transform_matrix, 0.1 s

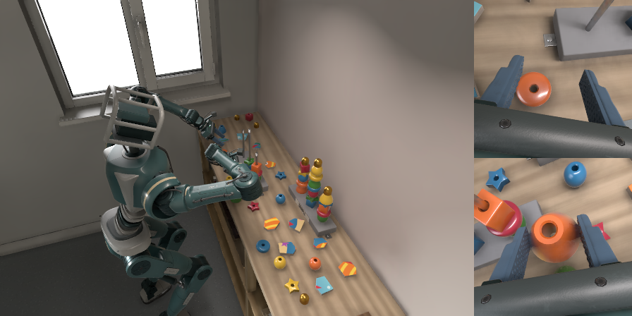R 444 -188 154, 62 -31 -72, -45 -89 0, 52. L 527 159 113, 57 -40 -72, -58 -81 -1, 62. Base. Camera -222 -1103 1166, 43 65 -63, 82 -57 -3
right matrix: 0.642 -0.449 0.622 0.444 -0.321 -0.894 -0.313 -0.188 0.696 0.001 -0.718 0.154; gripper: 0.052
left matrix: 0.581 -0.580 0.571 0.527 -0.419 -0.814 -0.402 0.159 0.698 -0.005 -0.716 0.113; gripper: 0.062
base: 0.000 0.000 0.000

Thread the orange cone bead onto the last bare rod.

right matrix: 0.652 -0.418 0.633 0.454 -0.300 -0.909 -0.291 -0.136 0.696 0.000 -0.718 0.168; gripper: 0.042
left matrix: 0.608 -0.526 0.595 0.528 -0.379 -0.850 -0.365 0.206 0.698 -0.004 -0.716 0.105
